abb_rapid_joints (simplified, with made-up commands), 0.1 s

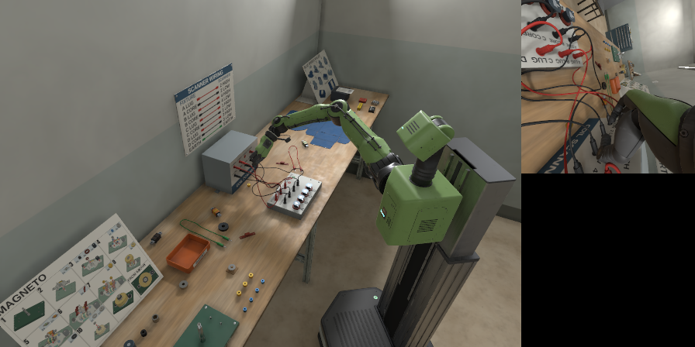R joints -33 108 69 47 37, 531 -548 136, 61 -19 -77, 33 94 3, 14, tips 18 26 107, 17 67 108, 6 43 74, -10 40 67. Torso joints 599. Base. Camera 646 750 1059, -9 -79 -61, -99 12 -1
MoveAbsJ [-32.5,108.4,69.3,46.8,37.5], v10, fine, tool0;
g_MoveTo 13.9;
Set_thumb [17.9,26.4,106.5];
Set_index [17.4,67.2,107.8];
Set_middle [6.3,43.4,74.3];
Set_ring [-9.6,40.1,66.7];
Set_torso [598.9];
Set_base [0.0,0.0,0.0];

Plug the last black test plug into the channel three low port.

MoveAbsJ [-30.8,111.8,63.2,59.3,43.1], v500, fine, tool0;
g_MoveTo 12.8;
Set_thumb [17.5,26.3,106.6];
Set_index [17.6,65.7,107.4];
Set_middle [6.3,43.4,74.6];
Set_ring [-9.8,40.0,67.0];
Set_base [0.1,0.0,0.0];
